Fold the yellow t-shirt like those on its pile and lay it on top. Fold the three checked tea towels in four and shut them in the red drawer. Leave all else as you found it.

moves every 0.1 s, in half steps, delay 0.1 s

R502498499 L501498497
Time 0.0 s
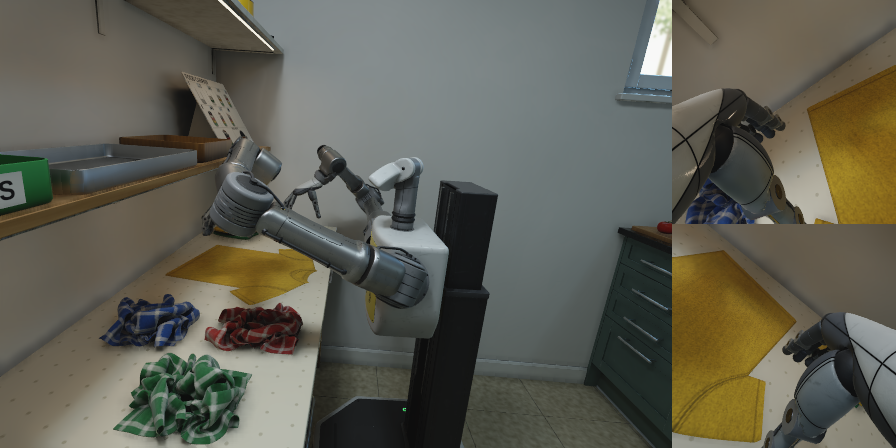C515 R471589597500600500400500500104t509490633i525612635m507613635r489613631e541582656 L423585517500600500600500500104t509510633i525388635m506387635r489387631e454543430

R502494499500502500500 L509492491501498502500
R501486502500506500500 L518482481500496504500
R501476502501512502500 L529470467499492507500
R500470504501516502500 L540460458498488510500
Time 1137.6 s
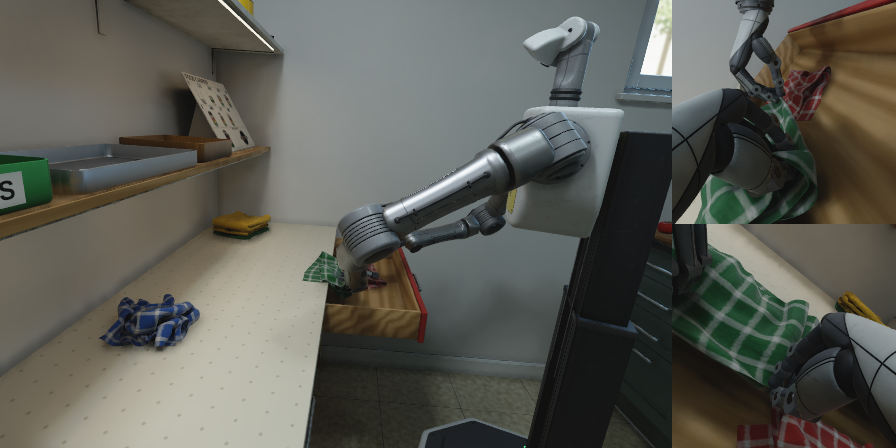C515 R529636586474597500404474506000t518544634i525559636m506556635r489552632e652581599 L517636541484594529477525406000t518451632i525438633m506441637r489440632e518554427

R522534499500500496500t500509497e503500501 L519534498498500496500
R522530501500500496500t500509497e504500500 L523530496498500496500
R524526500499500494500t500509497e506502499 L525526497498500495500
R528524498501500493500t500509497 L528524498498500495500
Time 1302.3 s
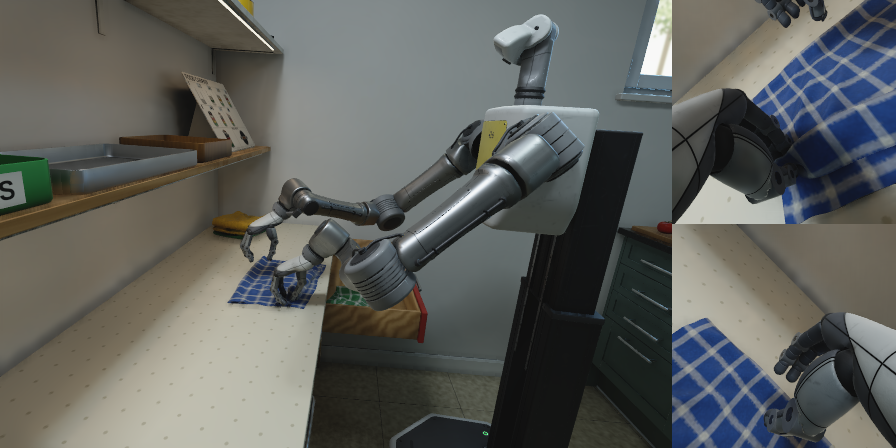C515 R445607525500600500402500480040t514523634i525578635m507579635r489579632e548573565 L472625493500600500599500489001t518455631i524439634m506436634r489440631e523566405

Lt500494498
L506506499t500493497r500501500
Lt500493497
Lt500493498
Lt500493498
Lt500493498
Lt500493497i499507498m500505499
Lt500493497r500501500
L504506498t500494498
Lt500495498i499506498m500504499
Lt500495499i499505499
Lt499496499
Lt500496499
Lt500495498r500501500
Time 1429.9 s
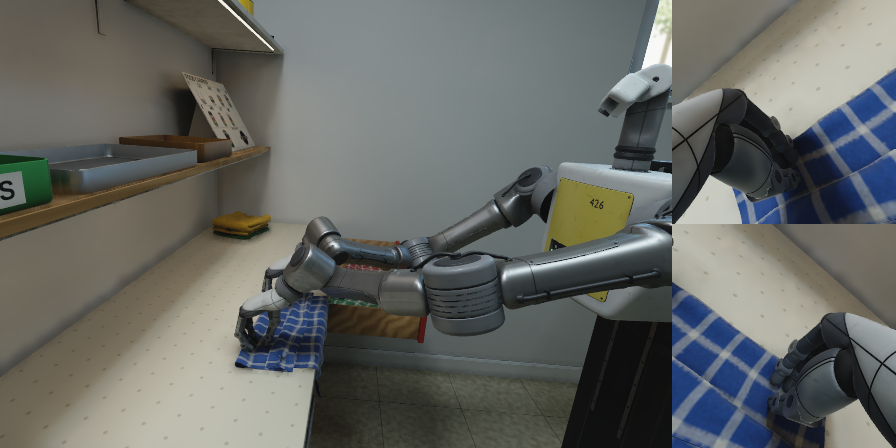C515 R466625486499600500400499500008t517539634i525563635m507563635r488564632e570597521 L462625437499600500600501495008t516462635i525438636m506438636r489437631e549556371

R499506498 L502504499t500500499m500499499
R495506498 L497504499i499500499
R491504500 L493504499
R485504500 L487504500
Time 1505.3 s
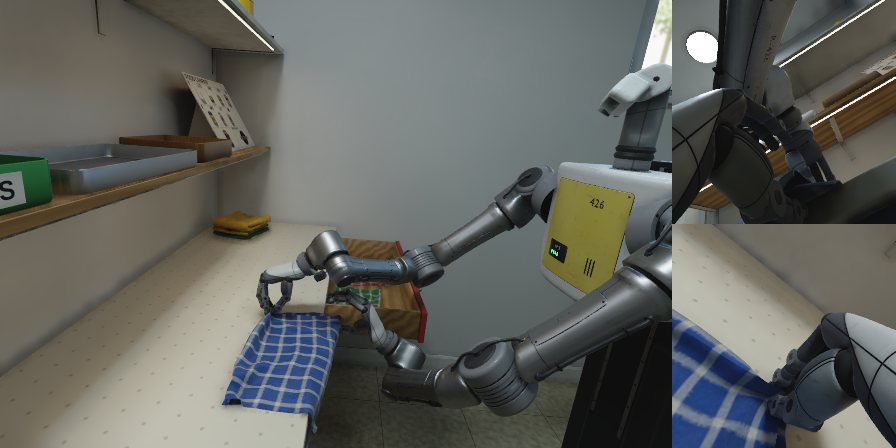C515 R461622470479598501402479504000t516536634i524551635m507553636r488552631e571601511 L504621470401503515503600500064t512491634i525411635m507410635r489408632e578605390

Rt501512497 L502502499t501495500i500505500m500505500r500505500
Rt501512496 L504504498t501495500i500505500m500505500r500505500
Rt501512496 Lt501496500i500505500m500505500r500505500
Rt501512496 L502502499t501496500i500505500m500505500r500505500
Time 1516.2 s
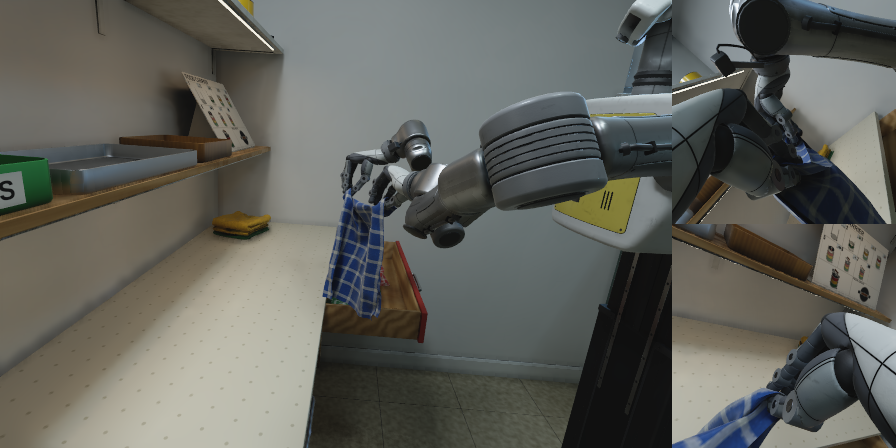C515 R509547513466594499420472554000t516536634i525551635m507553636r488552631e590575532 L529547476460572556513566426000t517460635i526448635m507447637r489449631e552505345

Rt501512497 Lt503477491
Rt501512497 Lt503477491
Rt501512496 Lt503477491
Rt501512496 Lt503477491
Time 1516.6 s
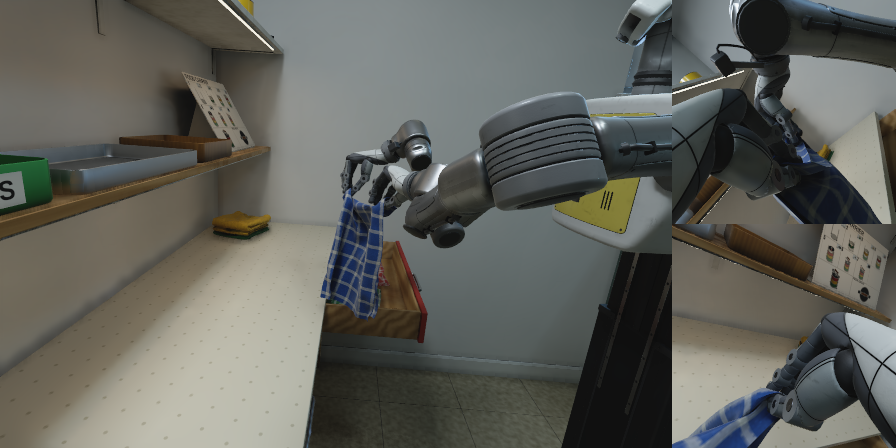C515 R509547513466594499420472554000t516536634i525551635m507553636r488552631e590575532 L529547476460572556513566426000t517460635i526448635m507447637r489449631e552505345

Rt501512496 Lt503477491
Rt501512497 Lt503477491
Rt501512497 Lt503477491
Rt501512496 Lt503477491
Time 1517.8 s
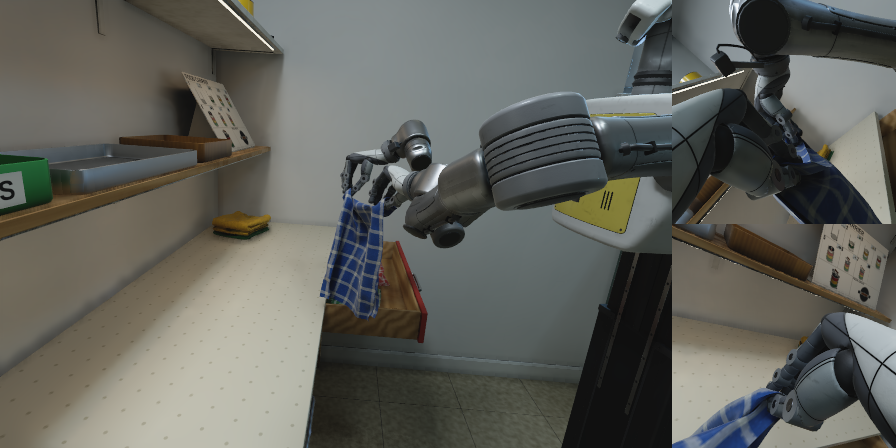C515 R509547513466594499420472554000t516536634i525551635m507553636r488552631e590575532 L529547476460572556513566426000t517460635i526448635m507447637r489449631e552505345

Rt501512497 Lt503477491
Rt501512497 Lt503477491
Rt501512496 Lt503477491
Rt501512496 Lt503477491
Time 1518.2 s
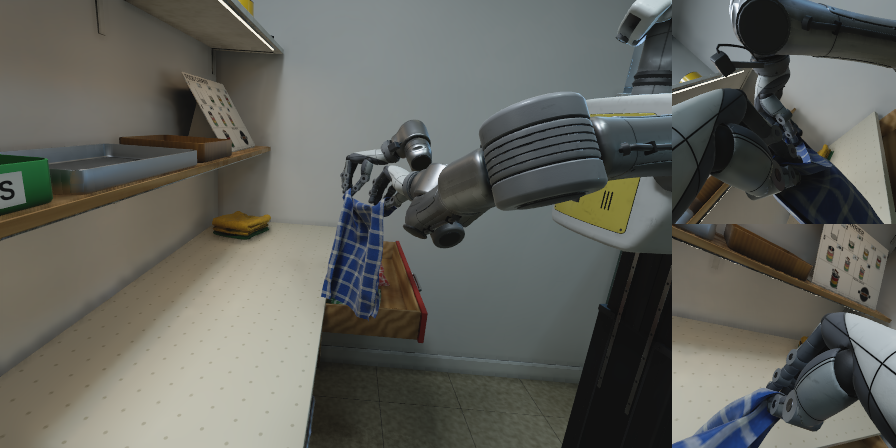C515 R509547513466594499420472554000t516536634i525551635m507553636r488552631e590575532 L529547476460572556513566426000t517460635i526448635m507447637r489449631e552505345

Rt501512496 Lt503477491
Rt501512497 Lt503477491
Rt501512497 Lt503477491
Rt501512497 Lt503477491
Rt501512496 Lt503477491 B501496497
Rt501512496 Lt503477491 B503488489
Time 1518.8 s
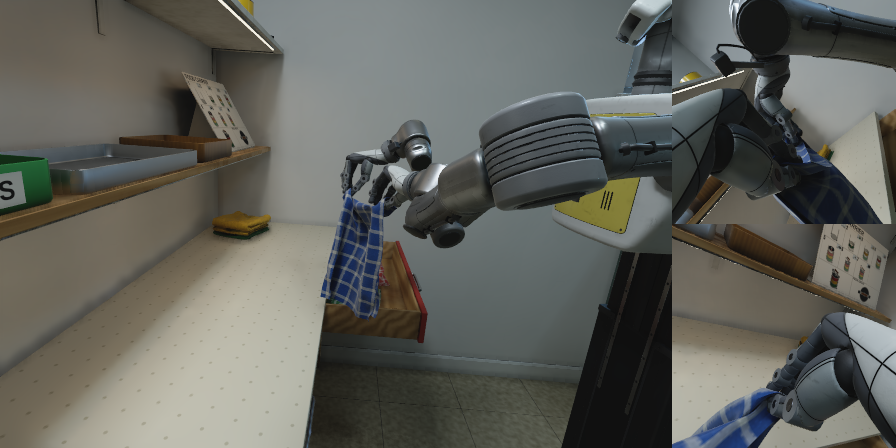C515 R509547513466594499420472554000t516536634i525551635m507553636r488552631e590575532 L529547476460572557513566426000t517460635i526448635m507447637r489449631e552505345

R502500504t501512496 Lt503477491 B506478479
Rt501512497 Lt503477491 B509467470
Rt501512497 Lt503477491 B511457462
Rt501512496 Lt503477491 B512449454
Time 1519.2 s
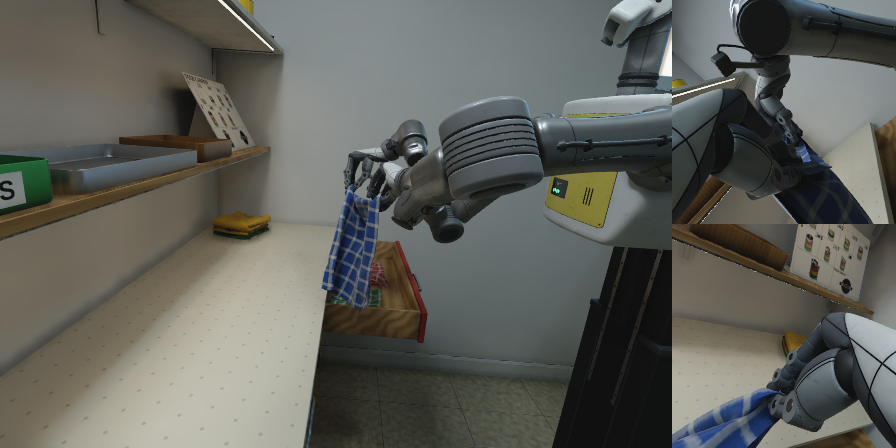C515 R511547534466594502425472559000t516536634i525551635m507553636r488552631e593575545 L529547496464572560507566425000t517460635i526448635m507447637r489449631e544505360

Rt501512496 Lt503477491 B513443449
Rt501512496 Lt503477491 B515438445
Rt501512497 Lt503477491 B515436442
Rt501512497 Lt503477491 B515436441
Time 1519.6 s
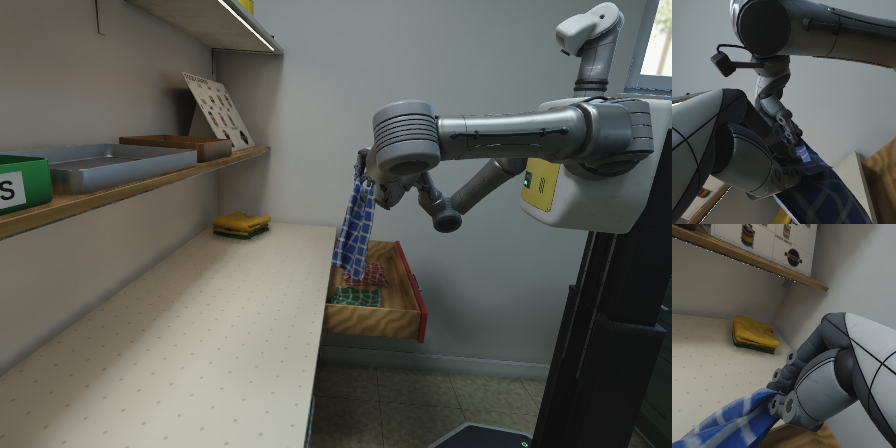C515 R522547582467594507435472570000t516536634i525551635m507553636r488552631e604575579 L534547542474572564496566425000t517460635i526448635m507447637r489449631e528505403

Rt501512497 Lt503477491 B514436442
Rt501512496 Lt503477491 B514440446
Rt501512496 Lt503477491 B513446451
Rt501512496 Lt503477491 B511453457
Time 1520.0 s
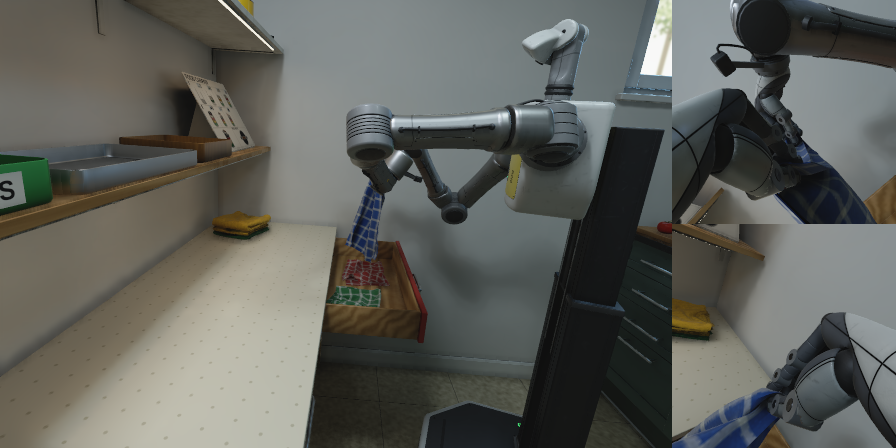C515 R543547632468594512447472580000t516536634i525551635m507553636r488552631e623575614 L547547590485572567483565426000t517460635i526448635m507447637r489449631e517505454

Rt501512497 Lt503477491 B509461465
Rt501512497 Lt503477491 B508471474
Rt501512497 Lt503477491 B505482483
Rt501512496 Lt503477491 B502492493
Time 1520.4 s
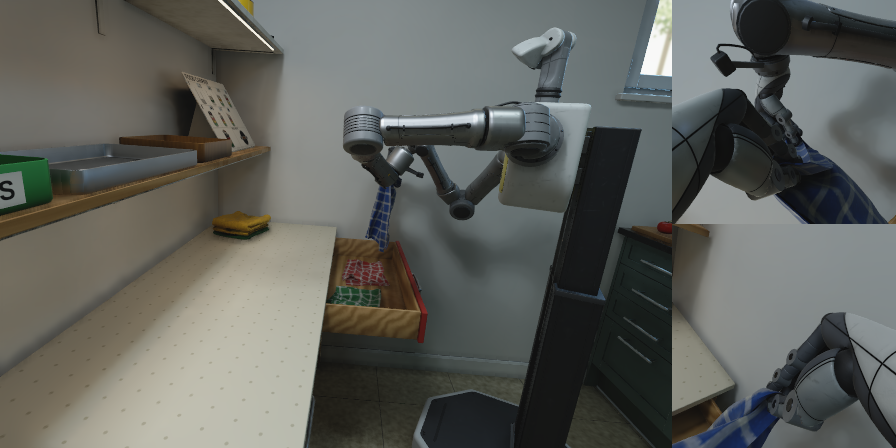C515 R558547657469594515455472585000t516536634i525551635m507553636r488552631e637575634 L559547615491572569476565428000t517460635i526448635m507447637r489449631e516505486

Rt501512496 Lt503477491
Rt501512496 Lt503477491
Rt501512497 Lt503477491
Rt501512497 Lt503477491
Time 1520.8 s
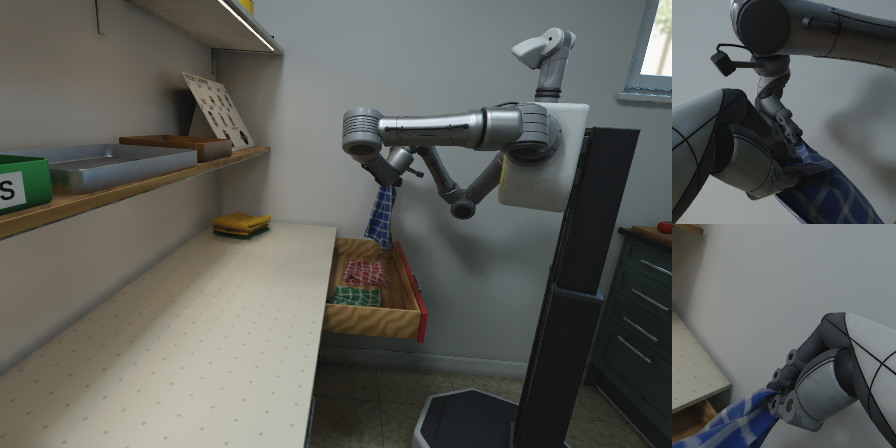C515 R559547657469594515456472585000t516536634i525551635m507553636r488552631e639575636 L559547615492572569476566429000t517460635i526448635m507447637r489449631e516505490

Rt501512497 Lt503477491
Rt501512496 Lt503477491
Rt501512496 Lt503477491
Rt501512496 Lt503477491
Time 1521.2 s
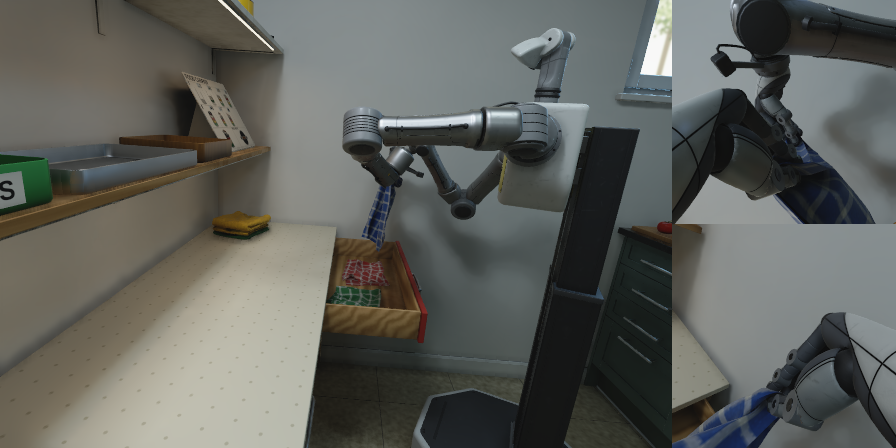C515 R559547659469594515456472585000t516536634i525551635m507553636r488552631e640575636 L559547617492572569476566429000t517460635i526448635m507447637r489449631e516505490

Rt501512497 Lt503477491
Rt501512497 Lt503477491
Rt501512497 Lt503477491
Rt501512496 Lt503477491
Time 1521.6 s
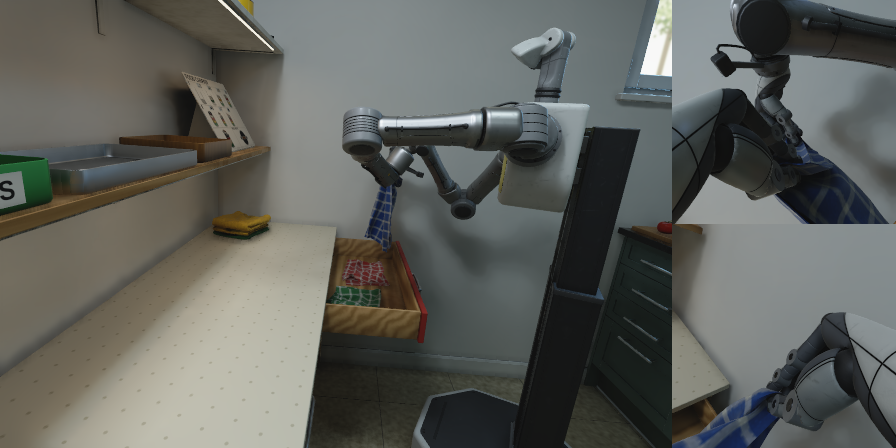C515 R559547658469594515456472585000t516536634i525551635m507553636r488552631e640575636 L559547616492572569476566429000t517460635i526448635m507447637r489449631e516505490

Rt501512496 Lt503477491
Rt501512496 Lt503477491
Rt501512497 Lt503477491
Rt501512497 Lt503477491
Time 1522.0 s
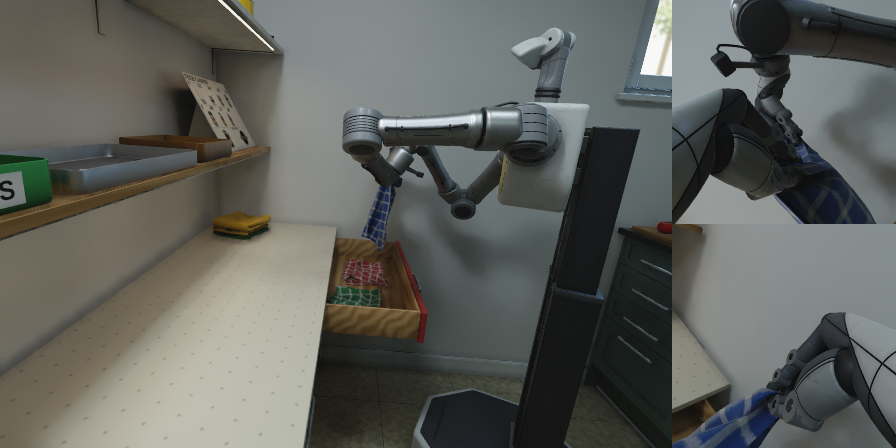C515 R559547658469594515456472585000t516536634i525551635m507553636r488552631e640575636 L559547616492572569476566429000t517460635i526448635m507447637r489449631e516505490

Rt501512497 Lt503477491
Rt501512496 Lt503477491
Rt501512496 Lt503477491
Rt501512496 Lt503477491
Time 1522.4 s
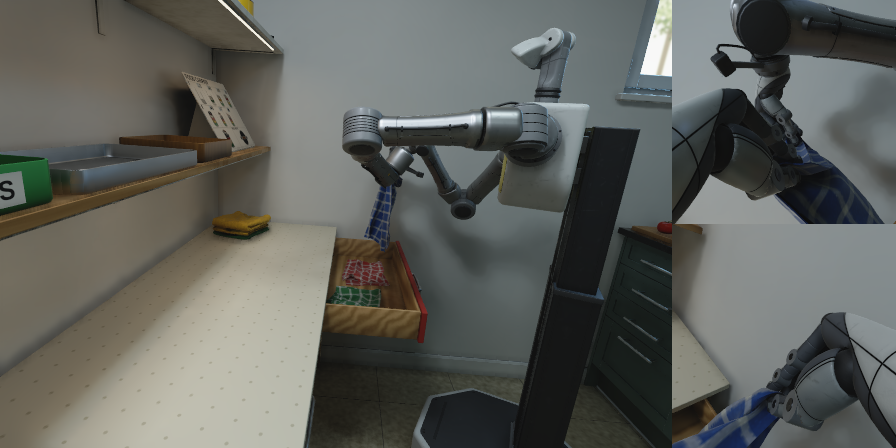C515 R559547658469594515456472585000t516536634i525551635m507553636r488552631e640575636 L559547616492572569476566429000t517460635i526448635m507447637r489449631e516505490

Rt501512497 Lt503477491
Rt501512497 Lt503477491
Rt501512496 Lt503477491
Rt501512496 Lt503477491
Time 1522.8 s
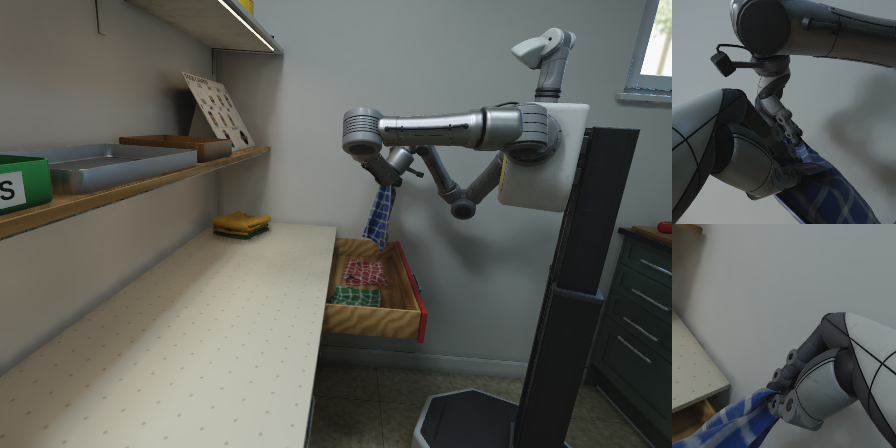C515 R559547658469594515456472585000t516536634i525551635m507553636r488552631e640575636 L559547616492572569476566429000t517460635i526448635m507447637r489449631e516505490

Rt501512496 Lt503477491
Rt501512497 Lt503477491
Rt501512497 Lt503477491
Rt501512496 Lt503477491
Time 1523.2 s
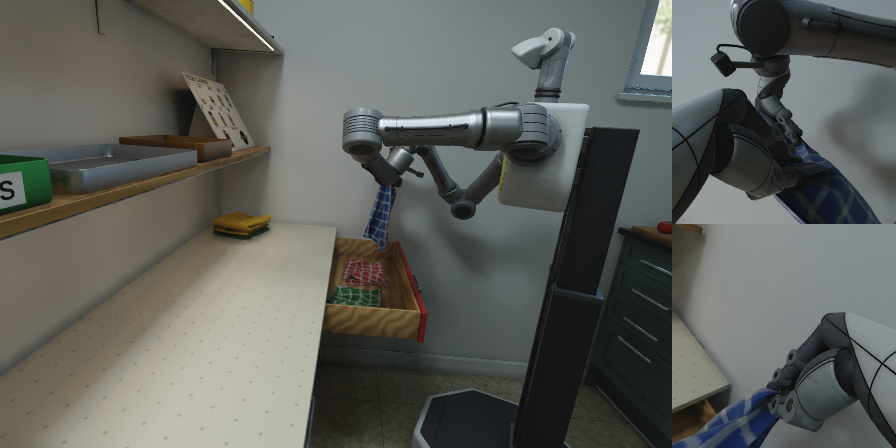C515 R559547658469594515456472585000t516536634i525551635m507553636r488552631e640575636 L559547616492572569476566429000t517460635i526448635m507447637r489449631e516505490

Rt501512496 Lt503477491
Rt501512496 Lt503477491
Rt501512497 Lt503477491
Rt501512497 Lt503477491
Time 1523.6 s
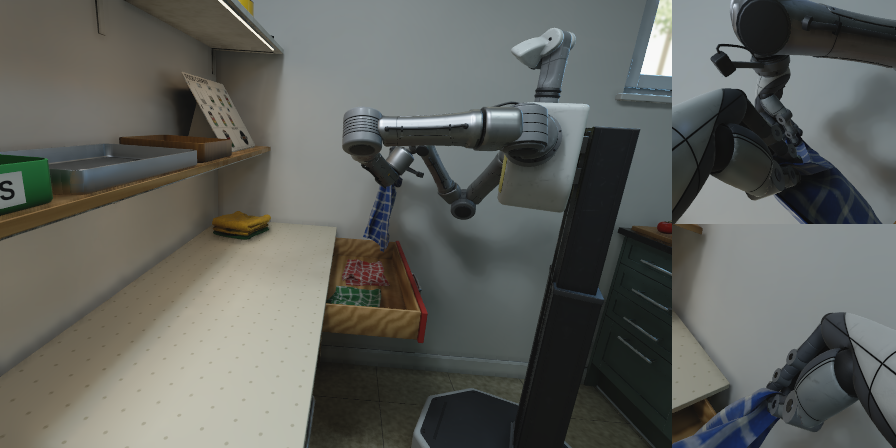C515 R559547658469594515456472585000t516536634i525551635m507553636r488552631e640575636 L559547616492572569476566429000t517460635i526448635m507447637r489449631e516505490

Rt501512497 Lt503477491
Rt501512496 Lt503477491
Rt501512496 Lt503477491
Rt501512496 Lt503477491
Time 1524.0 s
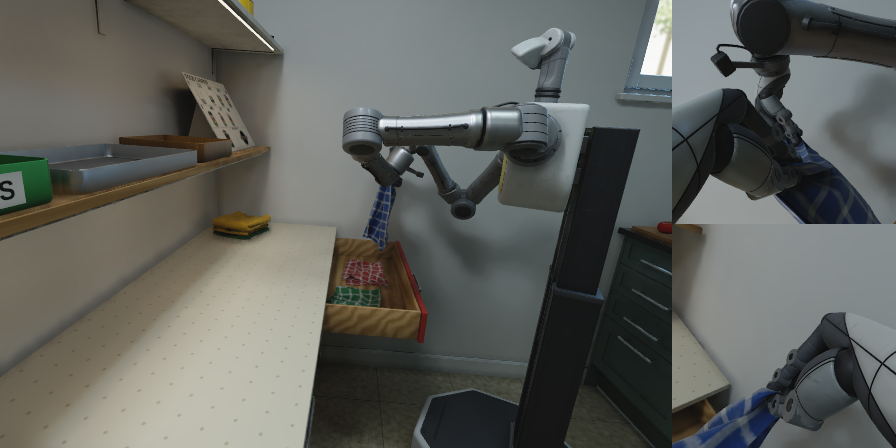C515 R559547658469594515456472585000t516536634i525551635m507553636r488552631e640575636 L559547616492572569476566429000t517460635i526448635m507447637r489449631e516505490

Rt501512497e511488519 Lt503477491
Rt501512497e527470549 Lt503477491
Rt501512496e537456567 Lt503477491
Rt501512496e539446570 Lt503477491
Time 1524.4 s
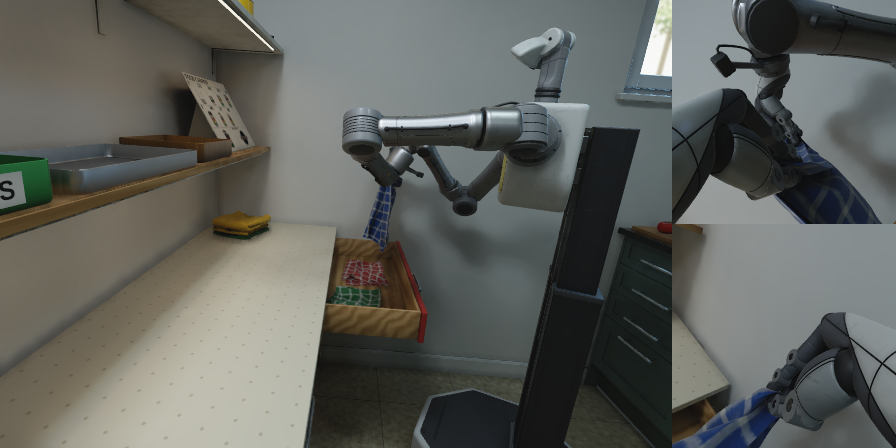C515 R559547658470594516456472585000t516536634i525551635m507553636r488552631e643572641 L559547616492572569476566429000t517460635i526448635m507447637r489449631e516505490

Rt501512496e537440567 Lt503477491
Rt501512497e535436563 Lt503477491
Rt501512497e532432560 Lt503477491
Rt501512497e521448541 Lt503477491
